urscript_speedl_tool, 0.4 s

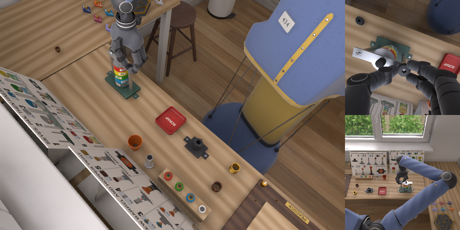R -83 709 630, 0 100 0, 88 0 -47, 15, tips 0 -19 176, 15 18 177, -15 18 177. Base. Camera 1621, 9 85 51, 99 -11 0

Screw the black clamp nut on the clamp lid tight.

speedl(in_tool([0.003, 0.001, 0.001, 0.00, 0.00, 0.97]), a=5)
rq_move(254)
set_thumb([0.000, 0.000, 0.000])
set_index([0.000, 0.000, 0.000])
set_middle([0.000, 0.000, 0.000])
set_base([0.000, 0.000, 0.000])
